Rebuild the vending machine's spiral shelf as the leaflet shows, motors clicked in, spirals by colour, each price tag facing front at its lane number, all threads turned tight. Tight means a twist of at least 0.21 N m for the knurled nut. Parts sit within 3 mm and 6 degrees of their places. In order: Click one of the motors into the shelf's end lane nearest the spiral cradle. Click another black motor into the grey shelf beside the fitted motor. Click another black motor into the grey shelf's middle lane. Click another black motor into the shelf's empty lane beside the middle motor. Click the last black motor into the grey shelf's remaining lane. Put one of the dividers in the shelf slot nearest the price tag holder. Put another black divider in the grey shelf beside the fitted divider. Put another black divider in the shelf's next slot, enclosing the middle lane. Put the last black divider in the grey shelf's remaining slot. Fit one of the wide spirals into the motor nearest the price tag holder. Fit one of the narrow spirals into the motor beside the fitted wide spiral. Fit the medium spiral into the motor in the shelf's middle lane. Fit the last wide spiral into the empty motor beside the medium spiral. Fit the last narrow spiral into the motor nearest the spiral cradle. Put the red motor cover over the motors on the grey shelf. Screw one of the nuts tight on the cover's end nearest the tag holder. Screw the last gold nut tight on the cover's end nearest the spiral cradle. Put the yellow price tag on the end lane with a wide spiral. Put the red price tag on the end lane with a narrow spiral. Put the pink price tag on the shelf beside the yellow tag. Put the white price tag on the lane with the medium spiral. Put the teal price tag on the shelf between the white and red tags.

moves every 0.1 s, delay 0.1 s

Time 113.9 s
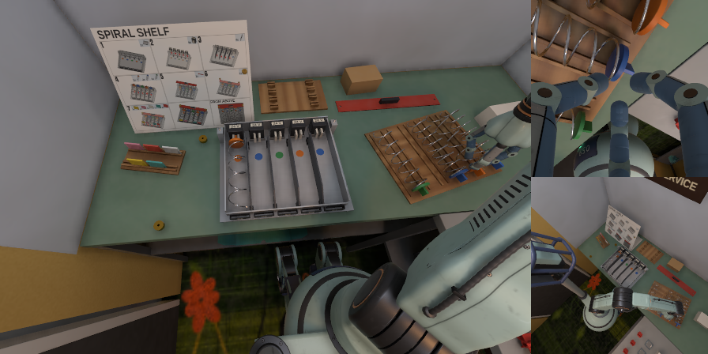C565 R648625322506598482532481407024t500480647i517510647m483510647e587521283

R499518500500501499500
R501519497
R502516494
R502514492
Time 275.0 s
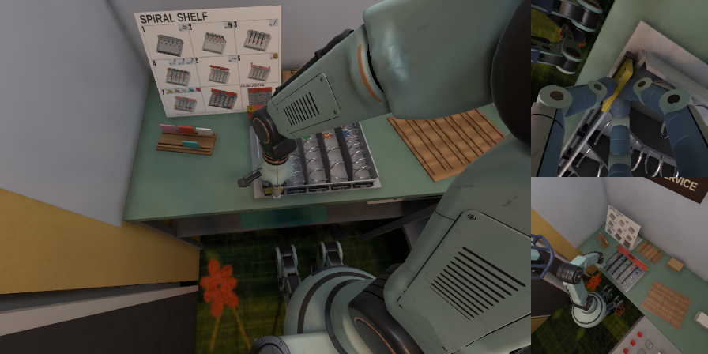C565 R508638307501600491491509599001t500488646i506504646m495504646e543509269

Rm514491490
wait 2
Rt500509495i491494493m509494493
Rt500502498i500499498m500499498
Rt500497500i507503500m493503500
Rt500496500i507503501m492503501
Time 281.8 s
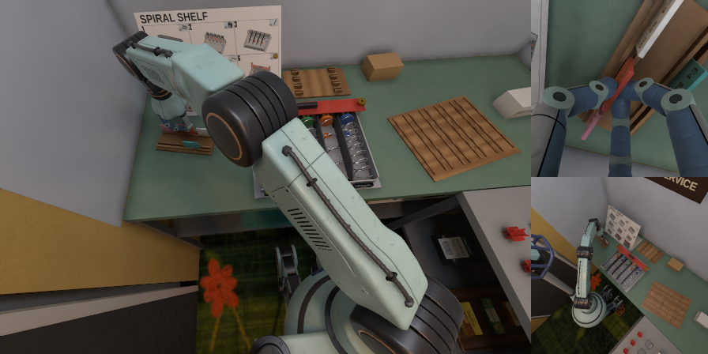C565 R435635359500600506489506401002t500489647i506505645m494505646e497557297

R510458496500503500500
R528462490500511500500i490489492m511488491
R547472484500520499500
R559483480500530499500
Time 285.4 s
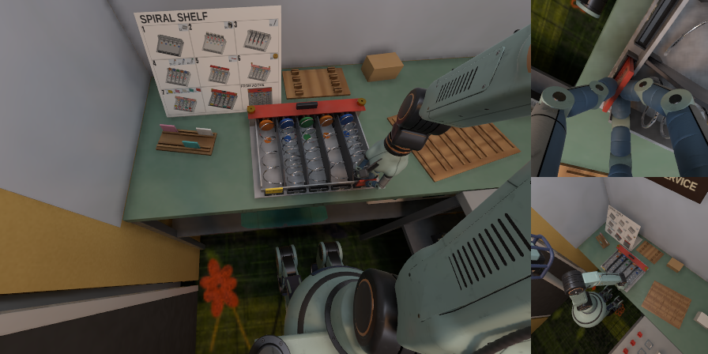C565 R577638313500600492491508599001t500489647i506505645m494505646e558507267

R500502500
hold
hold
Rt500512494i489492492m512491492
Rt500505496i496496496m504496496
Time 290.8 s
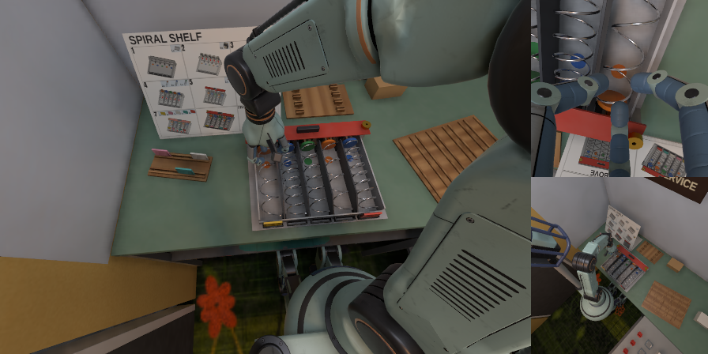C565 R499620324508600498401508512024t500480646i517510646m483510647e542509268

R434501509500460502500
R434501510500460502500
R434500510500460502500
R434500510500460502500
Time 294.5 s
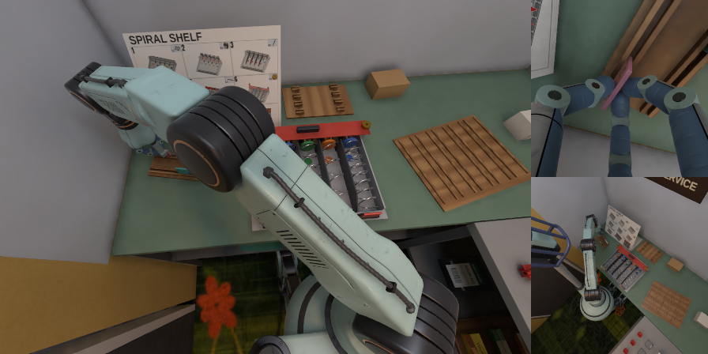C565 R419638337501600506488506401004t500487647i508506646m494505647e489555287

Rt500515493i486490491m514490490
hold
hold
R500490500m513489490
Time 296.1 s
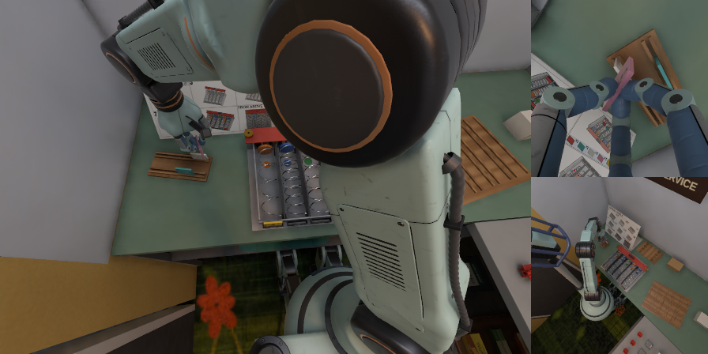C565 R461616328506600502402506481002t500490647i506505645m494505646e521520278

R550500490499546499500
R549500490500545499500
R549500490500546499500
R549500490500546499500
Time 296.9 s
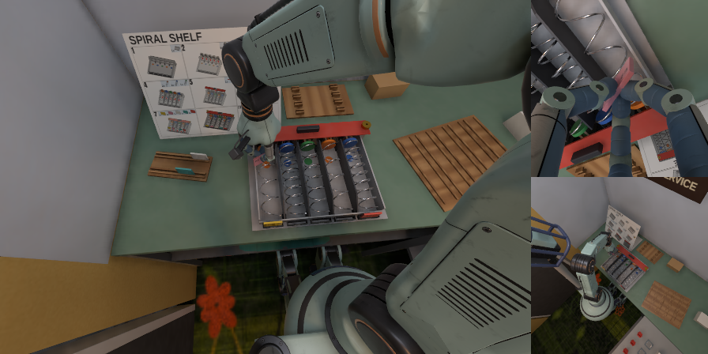C565 R502616320502600495455505589002t500490647i506505645m494505646e543508266

R547500490500530499500
R537500492500517499500
R524500495500507499500
R511500498
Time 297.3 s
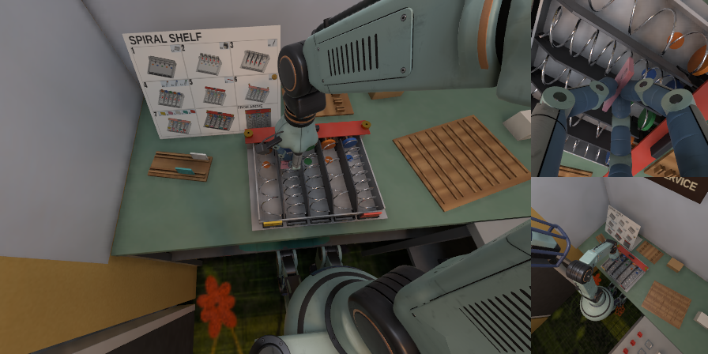C565 R520616316500600494491506599002t500490647i506505645m494505646e551504257

hold
R500500500
R500500500
B498500500
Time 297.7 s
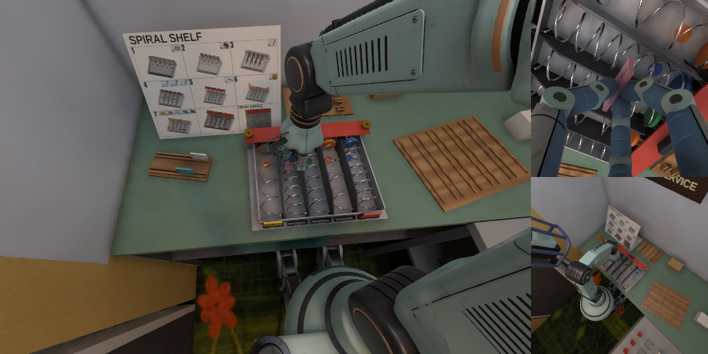C565 R522616316500600494492506599002t500490647i506505645m494505646e552504256

B490500500
B476500500
B461500500
B451500500
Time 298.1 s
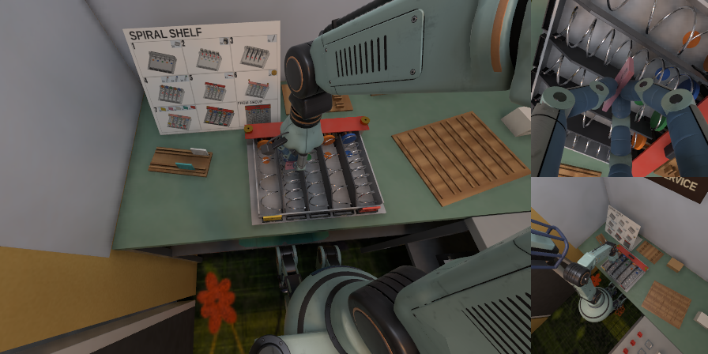C565 R522616316501600493491507599002t500490647i506505645m494505646e552504257

B447500500
B451500500
B462500500
B477500500
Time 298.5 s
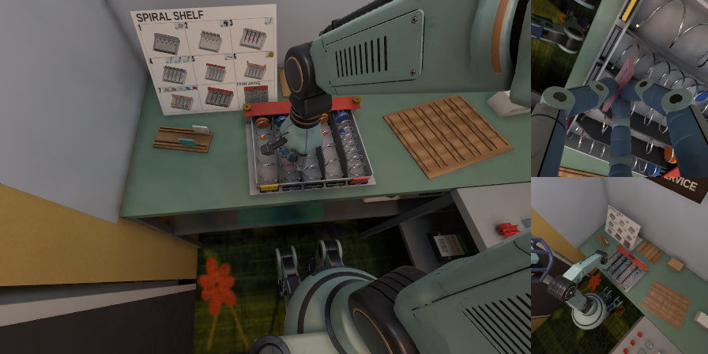C565 R522616316500600494491506599002t500490647i506505645m494505646e552504259

hold
R500501503499500500500
hold
hold
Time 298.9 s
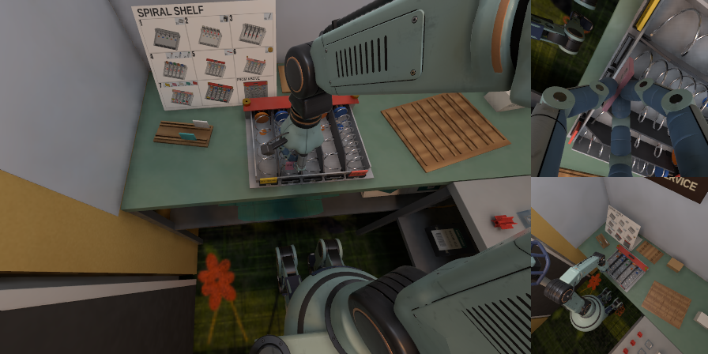C565 R522616316500600494491507599002t500490647i506505645m494505646e552504255

Rt500513493i487489491m515490489
hold
R500500501
Ri487491491
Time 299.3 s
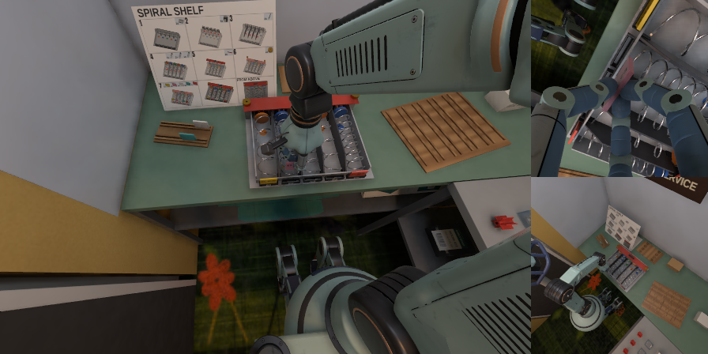C565 R522616316500600494491506599001t500489647i506505645m495505646e552504256

hold
hold
R500511500
R500522500
R500528500
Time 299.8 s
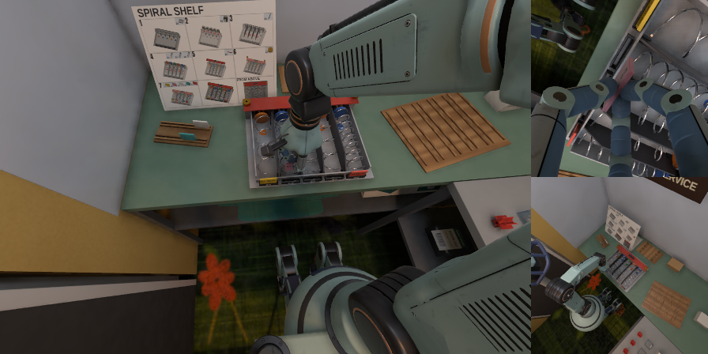C565 R522621316501600493491507599002t500490647i506505645m495505646e551505259

R500527500
R500523499
R500516499
R500508500
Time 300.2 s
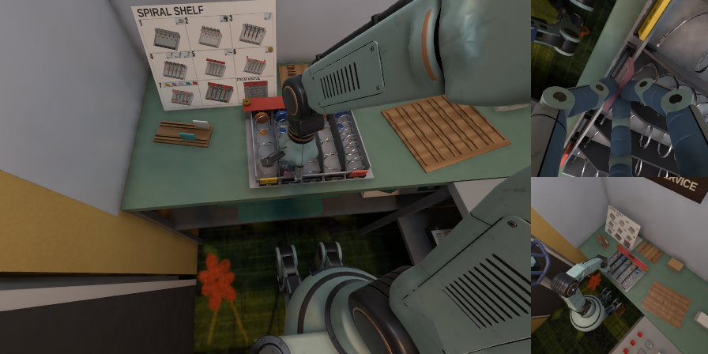C565 R522630316501600493491507599002t500490647i506505645m495505646e549506264

hold
hold
hold
R500504499499499501500
R499509499498499503500
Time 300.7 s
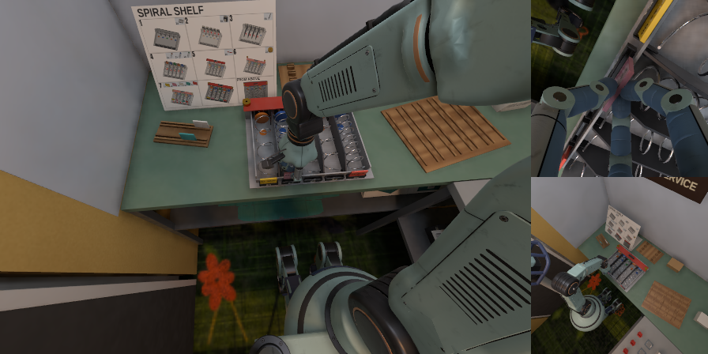C565 R522631316500600493491507599002t500490647i506505645m495505646e548507266

R499511500498500502500
R500510500
R500509500
R500508500
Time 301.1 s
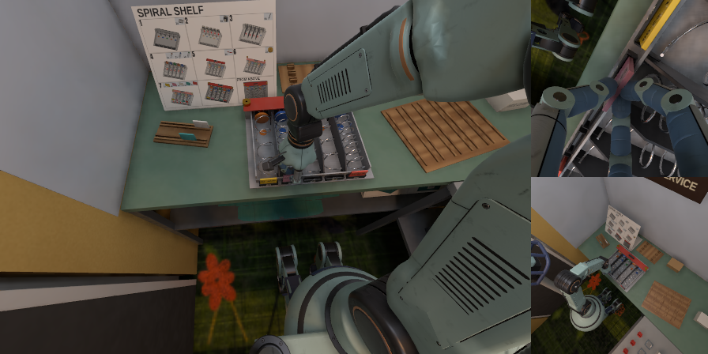C565 R521635316498600491491509599002t500490647i506505645m495505646e547508269

R500505500
R500502500
hold
hold
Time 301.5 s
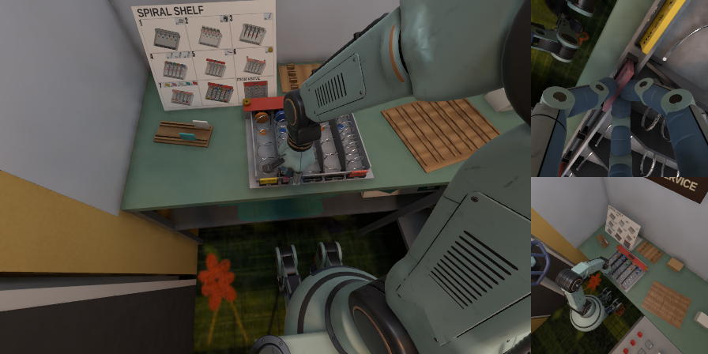C565 R521637316498600491491509599002t500490647i506505645m495505646e546509270

Rt500507497i493495496m507495495
Rt500499500i499500500m501500500
Rt500498500i502501500m498501500
Rt500496500i504502500m497502500
Rt500497499m497502499
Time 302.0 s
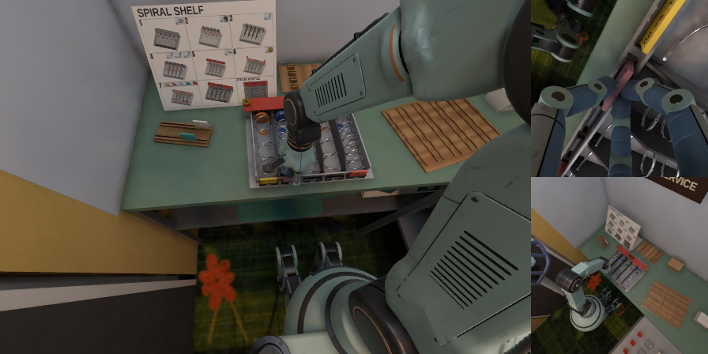C565 R521637316498600491491509599006t500487647i507507646m493506647e546509270

hold
Ri502500500m496501500
Ri503500501
Rm497500501
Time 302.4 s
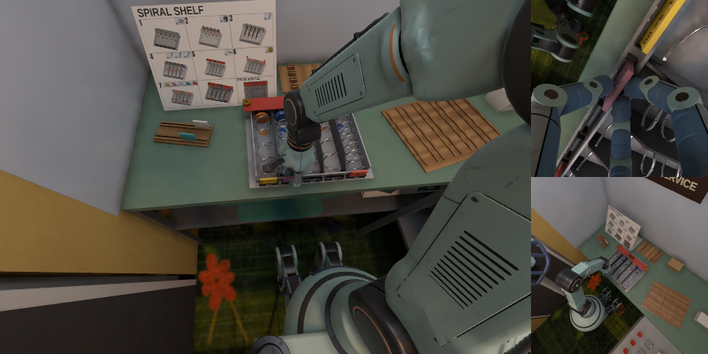C565 R521637316498600491491509599011t500484646i510508646m490508646e546509270

hold
hold
R500491500i501500500m499500500
R500480500
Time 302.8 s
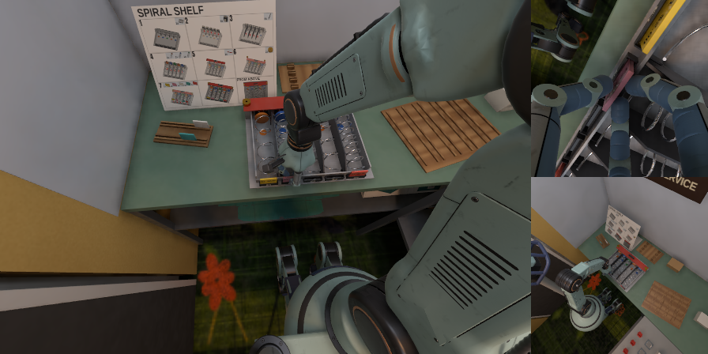C565 R521637316498600491491509599014t500484646i512508647m487508647e546509270

R498468501500499500500
R492463505500495500500t500496500i504502500m496502500
R476469515500482500500
R461481524499467500500
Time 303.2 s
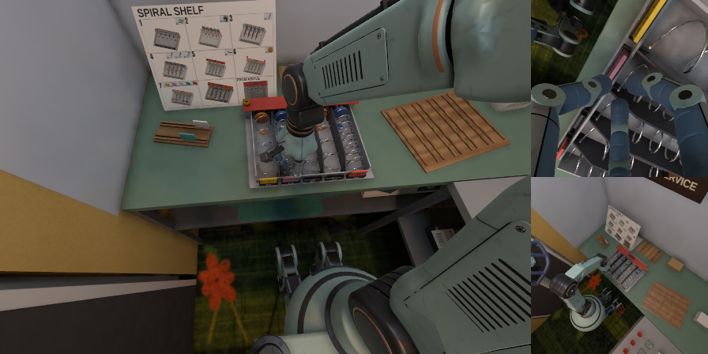C565 R519623318499600492484508598019t500482646i515508646m485509647e549506263

R454491528500456500500i502501500
R455497528500450500500
R456500526500448500500
R456501526501449501500
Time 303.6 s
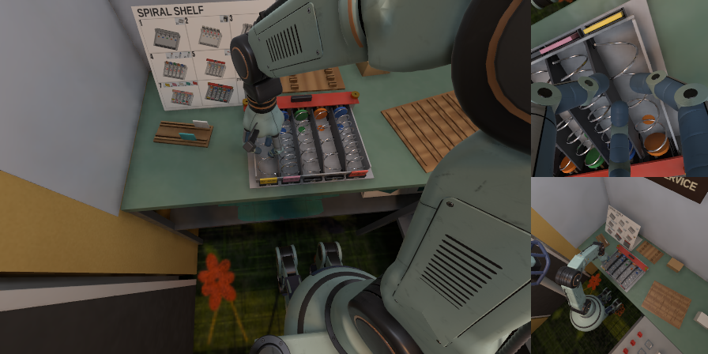C565 R497619330506600493420509559023t500480646i517510646m483510647e538512275

R456501526501449501500
R457500526501448501500
R457500526501449501500
R457501526500449502500
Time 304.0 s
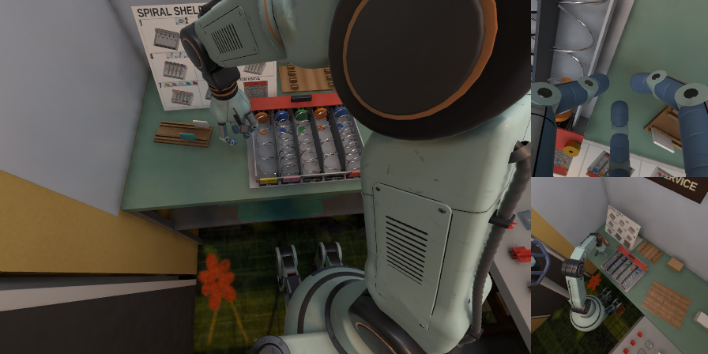C565 R481619340508600499400508496023t500480646i517510646m483510647e529518281

R457501526500449502500
R457501527501448502500
R457501526501448502500
R458503526500450501500
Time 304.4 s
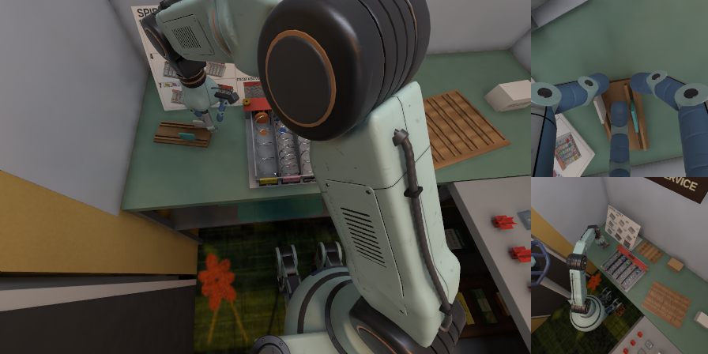C565 R462619352505600504431507427024t500480646i517510646m483510647e517529289

R458509526500456501500
R460516525500464502500
R474521517500478502500
R488522508501492501500
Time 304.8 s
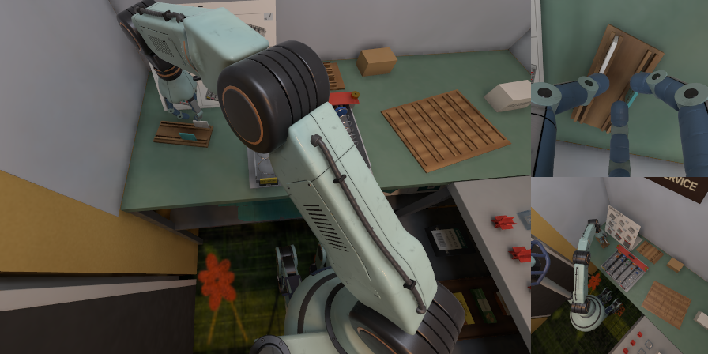C565 R444625362501600505487505401024t500480646i517510646m483510647e503550298

R497514503
R500505501501500501500
hold
R500500500500500500500
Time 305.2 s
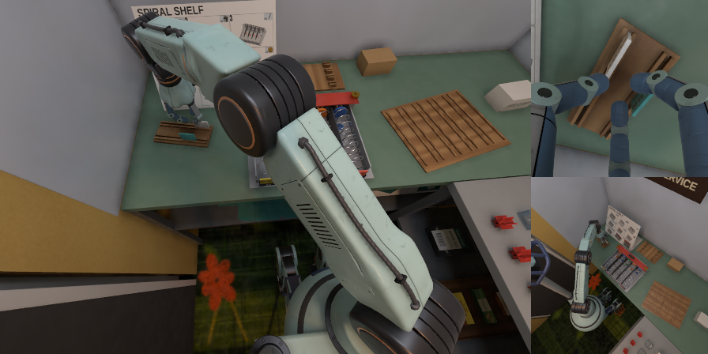C565 R443629363501600506489506401024t500480646i517510646m483510647e502551298

R500500500
hold
R501501501
R506505503
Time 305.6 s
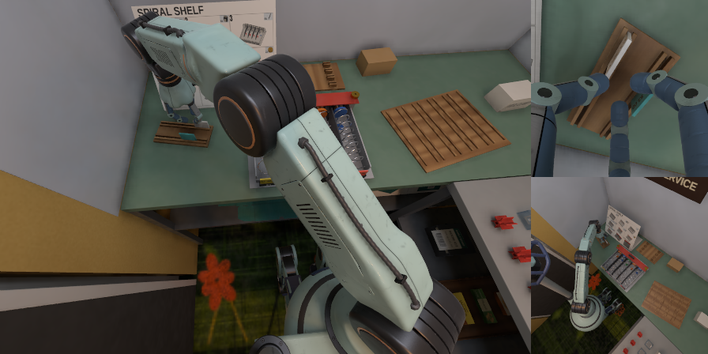C565 R443629363501600506489506401024t500480646i517510646m483510647e502552298

R510510505
R510513505
R506513503
R502513501
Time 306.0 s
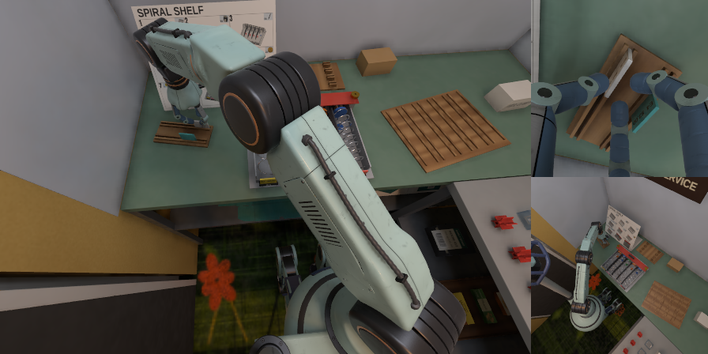C565 R446634365501600506489506401024t500480646i517510646m483510647e504552299

R501512501
R500508500
R500503500
hold
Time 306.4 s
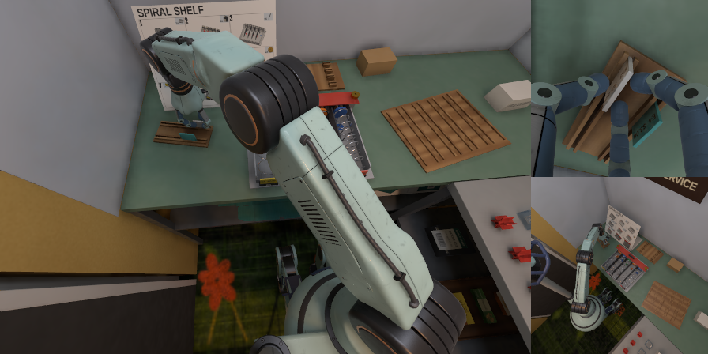C565 R447638365501600506489506401024t500480646i517510646m483510647e504553300

Rt500505500i496498500m504497500
hold
Rt500505500i496498500m505497500
Rt500505500i496497500m505497500
Rt500504500i496497500m505498500
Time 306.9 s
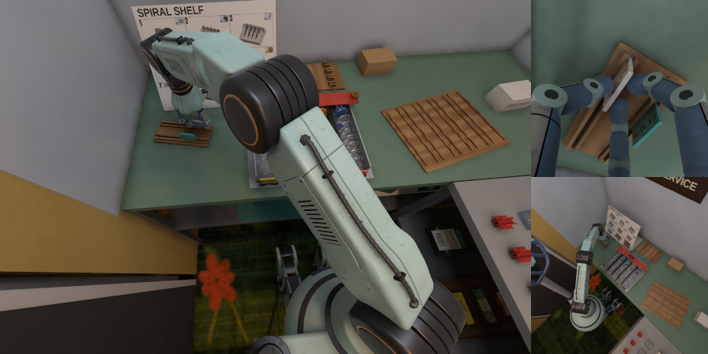C565 R447638365501600506489506401014t500486646i513508647m487507647e504553300

Rt500505500i496497500m505497500
Rt500499500i495497500m501499500
Ri495497499m500500499
Ri494496499
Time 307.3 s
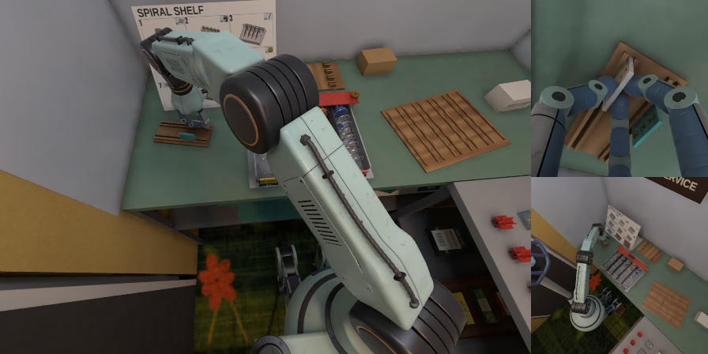C565 R447638365501600506489506401008t500488647i510506648m490506648e504553300

Rt500503499i498498499m503498499
Rt500508497i493495495m509495496
Rt500513494i487492491m514491492
Rt500514493i484490489m515490490
